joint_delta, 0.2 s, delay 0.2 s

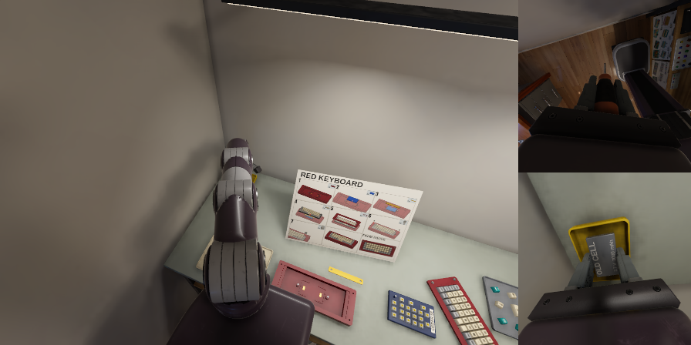R joints 65 94 0 38 0 44 -64, 297 -699 890, 3 -8 -100, 1 100 -8, 43. L joints 16 -5 44 120 0 21 137, 295 255 1115, 0 0 -100, -44 -90 0, 30. Torso joints 896. Base. Head -69 50. Camera -30 -74 1767, 23 -60 -77, -93 -36 0

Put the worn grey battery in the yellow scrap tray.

R499534488468500508500490 L499500500500499501502470 E500500
